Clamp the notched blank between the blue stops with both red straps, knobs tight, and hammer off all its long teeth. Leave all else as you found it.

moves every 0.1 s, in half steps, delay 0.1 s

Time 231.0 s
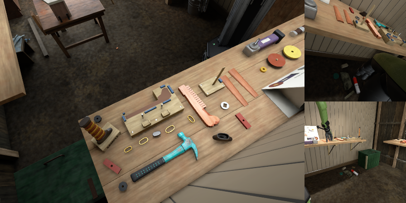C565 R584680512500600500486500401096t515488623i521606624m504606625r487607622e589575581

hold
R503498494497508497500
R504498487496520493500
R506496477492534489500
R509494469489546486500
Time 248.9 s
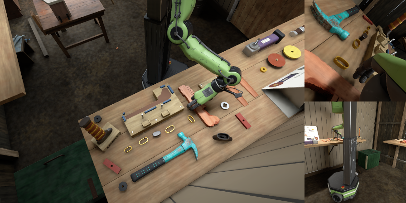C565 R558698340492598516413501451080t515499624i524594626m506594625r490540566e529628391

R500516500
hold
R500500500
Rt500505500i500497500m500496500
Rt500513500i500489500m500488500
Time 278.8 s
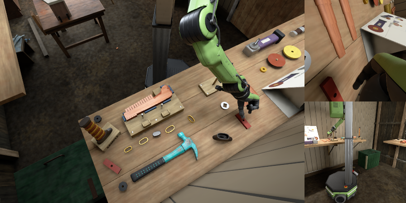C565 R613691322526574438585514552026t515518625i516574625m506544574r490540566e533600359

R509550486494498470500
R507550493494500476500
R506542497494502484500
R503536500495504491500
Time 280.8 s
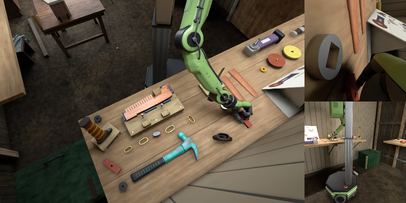C565 R615704320539564433587500550009t514531624i515567625m507544567r490540559e535623372

R499450493507496510500t502512496i503484495m500500497
R517424498508498514500t501514496m500500497r500501498
R538414506505504514500t501515495i503483495m500501498r500501499
R570422511497520508500i502484495m500501498
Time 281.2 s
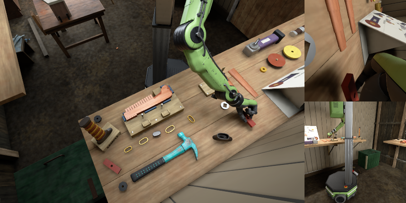C565 R618691319533570436586505551010t515530624i516566625m507544564r490542557e534607362

R587430515489534502500r500501499
R586424519485540498500
R570414523485542498500
R553404528487544498500
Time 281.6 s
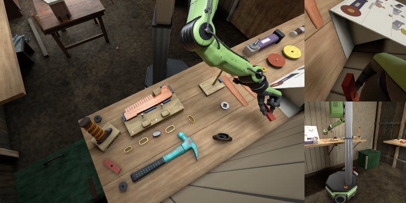C565 R634675323514563424596509525010t515530624i515566625m507545563r490543556e539607361

R537398534489544497500
R520392539492542497500
R506398538492540497500
R493416531494532497500
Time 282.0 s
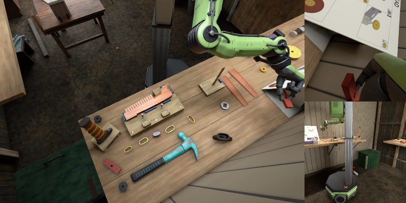C565 R638656329494559419600507498010t515530624i515566625m507545563r490543556e544610362

R489442524496522498500
R491470511497512500500
hold
hold
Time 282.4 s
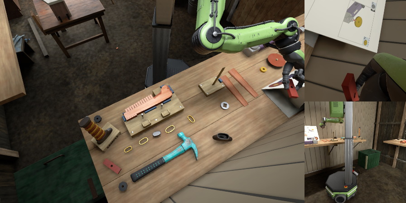C565 R636646334484558420599506485010t515530624i515566625m507545563r490543556e548611362

hold
Rt500516495
hold
R500500500
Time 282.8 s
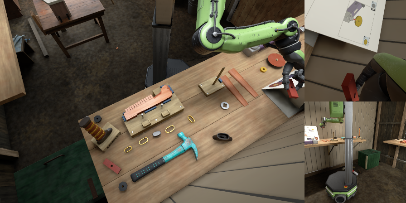C565 R636646333484557420599506485010t515530624i515566625m507545563r490543556e548611362

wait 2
R500500503
hold
B500500497
B500500487
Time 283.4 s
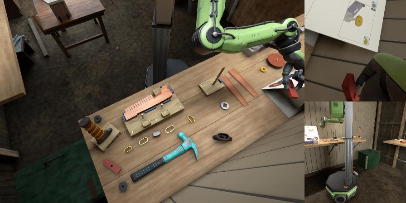C565 R636646333484557420599506485010t515530624i515566625m507545563r490543556e548611362

B500500470
R497500500 B500500452
B500500439
R496500499 B500500432
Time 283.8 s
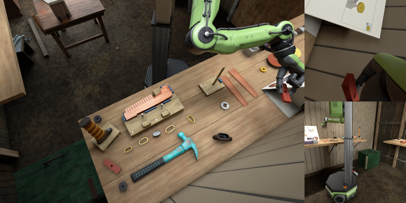C565 R621646325476557422597506475010t515530624i515566625m507545563r490543556e533611362

B500500431
B500500436
B500500447
B500500461
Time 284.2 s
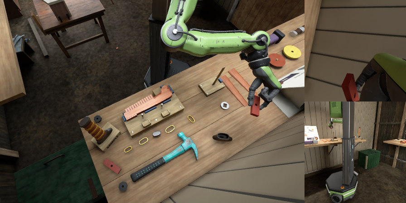C565 R590646313461557428590506457010t515530624i515566625m507545563r490543556e512611366

R503498502 B500500478
B498500496
R505498503 B493500512
B485500525
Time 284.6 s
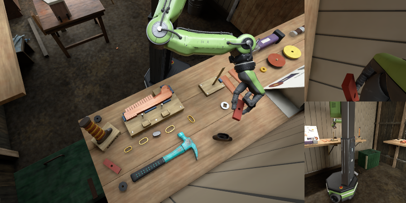C565 R581646311458557430588506452010t515530624i515566625m507545563r490543556e508611368

R502496505 B476499536
B468499547
R498496503 B461498557
B456497565
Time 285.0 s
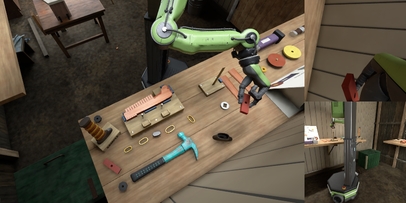C565 R590646321466558426592506462010t515530624i515566625m507545563r490543556e511612369

R502498501 B452497572
B448496575
R500500503 B446496579
B445496580
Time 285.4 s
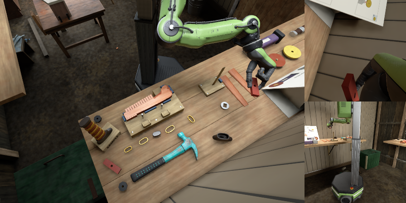C565 R604646341482558420598506483010t515530624i515566625m507545563r490543556e517612372

Rt500515495 B447496578
B448496576
B452496571
B456497564
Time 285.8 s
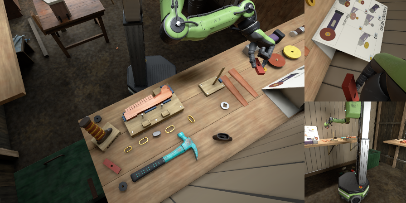C565 R612646363499558418600506503010t514530624i515566625m507545563r490543556e520612375

R500500500 B462497555
B469498544
B476499534
R502502499 B485499521
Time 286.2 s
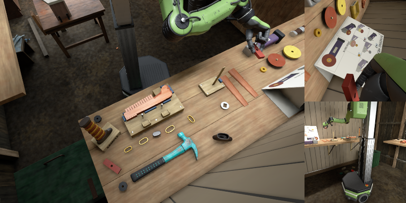C565 R615646383513558419598506520010t514530624i515566625m507545563r490543556e523612379

B493499511
R500502500 B494499502
B487499497
R498498501 B476499493
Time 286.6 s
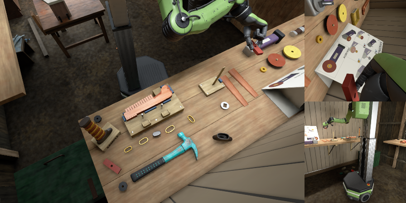C565 R615646386516558420597506524010t514530624i515566625m507545563r490543556e522612379

B465500487
B454500480
B445501478
R496498500 B439501476
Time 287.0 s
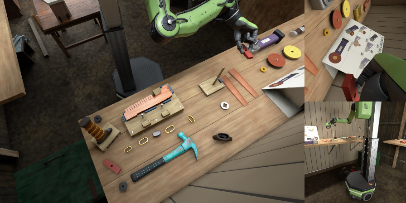C565 R600646379514557419597507521010t514530624i515566625m507545563r490543556e507611374

B435501475
R496498502 B432502475
B431502474
B431502474
